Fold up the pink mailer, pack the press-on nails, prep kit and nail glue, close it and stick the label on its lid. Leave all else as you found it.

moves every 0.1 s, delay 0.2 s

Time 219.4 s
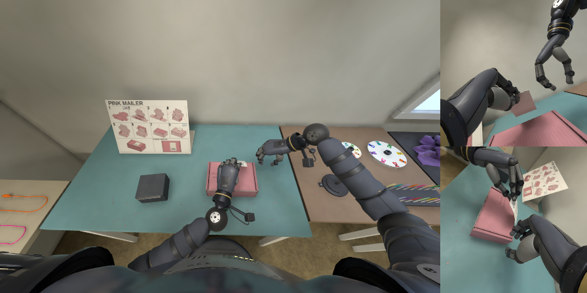C553 R552636331500600500404500527030t515525624i521569625m504569625r488570622l473572609e614603260 L519631324536551578499584446000t515461624i522450626m504449624r487454621l472451609e433633231 E502552

L500513498
L500513495
R496500501 L499513492
R480502501499497500500 L499511491
R464504502497494500500 L500511491
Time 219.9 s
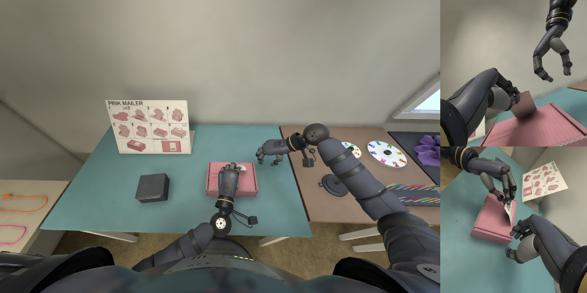C553 R552636331500600500404500527030t515525624i521569625m504569625r488570622l473572609e614603260 L519638322531551580503584446000t515461624i522450626m504449624r487454621l472451609e435633229 E502552

R455505504496493500500 L499512492
R454505504497493501500 L499513493
R455504503497493501500 L500514493
R458506502497494501500 L500513493
R470513501498496501500 L500508495
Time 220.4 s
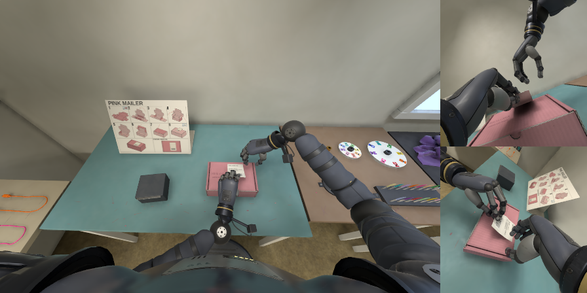C553 R533638332500600495402501518030t515525624i521569625m504569625r488570622l473572609e602607271 L519644318531551580503584446000t515461624i522450626m504449624r487454621l472451609e434633228 E502552

R483520500499498500500
R493523499
R498522499
R501519498
R500514499 L500500500
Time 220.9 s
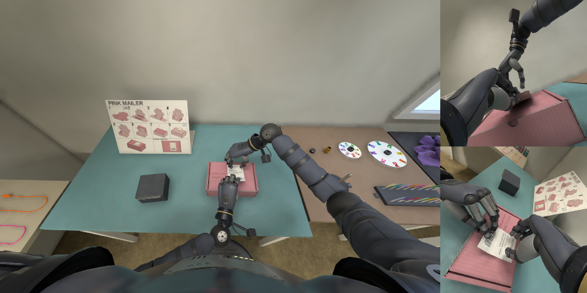C553 R519646332500600491401501511030t515525624i521569625m504569625r488570622l473572609e592611276 L519648316531551580503584446000t515461624i522450626m504449624r487454621l472451609e433633227 E502552

R500511500
R500508500
R500504500
hold
R500502500500499500500
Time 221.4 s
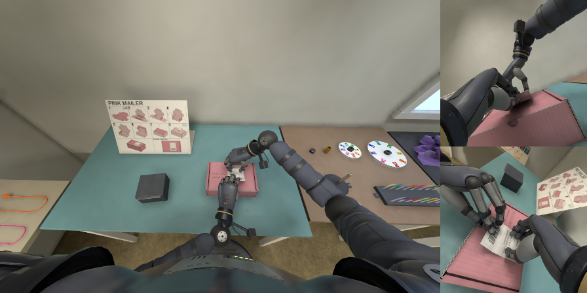C553 R519654332500600491401500511030t515525624i521569625m504569625r488570622l473572609e591613274 L519648316531551580503584446000t515461624i522450626m504449624r487454621l472451609e433633227 E502552

Rt500502500
Rt500507499i500498500m500499500
R501502499 Lt502493498i499504499
Ri500498500 Lt500498499i500501499m500501499
Rt500495501i500501501m500502501 Lt500501500i500499500m500499500r500499500l500499500
